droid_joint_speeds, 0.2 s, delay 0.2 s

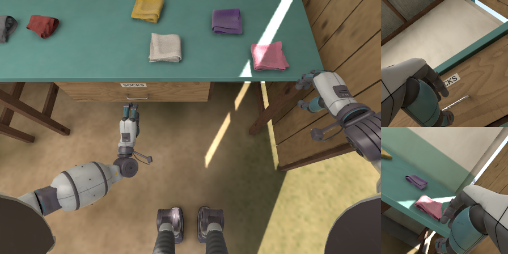R joints -18 50 14 142 10 -46 44, 479 -360 908, 40 0 -92, 92 0 40, 33, tips 21 31 153, 30 85 154, 6 85 155. L joints 23 44 -63 89 -101 -73 140, 540 252 660, 93 -1 -37, -37 0 -93, 32, tips 21 -32 153, 30 -84 154, 6 -84 154. Torso joints 491. Base. Head 0 69. Camera 165 0 1430, 36 0 -93, 0 -100 0

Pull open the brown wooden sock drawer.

[0.00, 0.00, 0.00, 0.00, 0.00, 0.00, 0.00, 0.72, 0.000, 0.000, 0.000, 0.000, 0.000, 0.000, 0.000, 0.000, 0.000, 0.03, -0.01, 0.01, -0.02, 0.01, 0.03, 0.01, 0.73, 0.000, 0.000, 0.000, 0.000, 0.000, 0.000, 0.000, 0.000, 0.000, 0.000, 0.000, 0.000, 0.00, 0.00, 0.00]
